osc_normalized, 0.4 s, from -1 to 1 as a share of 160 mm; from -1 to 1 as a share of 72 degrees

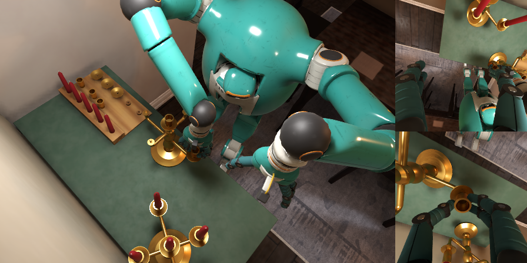R 401 5 199, 0 0 -100, -28 96 0, 20, tips 0 -18 145, 12 19 147, -12 19 147. L 489 208 442, 0 0 -100, 0 -100 0, 126, tips 0 75 145, 12 -74 147, -12 -74 147. Base. Camera 746 138 1014, -44 -17 -88, -52 85 10

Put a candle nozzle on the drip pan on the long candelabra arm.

[0.003, 0.001, -0.001, 0.002, -0.001, -0.030, 0.91, 0.000, -0.009, 0.003, 0.000, 0.009, 0.003, 0.000, 0.009, 0.003, 0.000, 0.000, 0.000, 0.000, 0.000, 0.000, -1.00, 0.000, 0.000, 0.000, 0.000, 0.000, 0.000, 0.000, 0.000, 0.000, 0.000, 0.000, 0.000]
